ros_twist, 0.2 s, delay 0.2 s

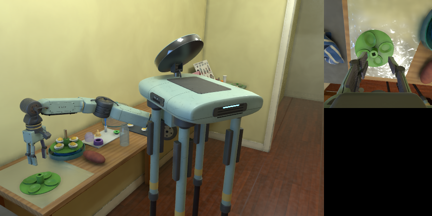R 277 647 123, 0 -1 -100, 62 -79 0, 54. Base. Camera -940 686 755, 83 -46 -33, -48 -88 3

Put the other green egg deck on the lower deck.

twist: {linear: {x: -0.009, y: 0.002, z: -0.029}, angular: {x: 0.02, y: 0.00, z: 0.02}}
gripper: {position: 0.054}
cmd_vel: {linear: {x: 0.000, y: 0.000}, angular: {z: 0.00}}
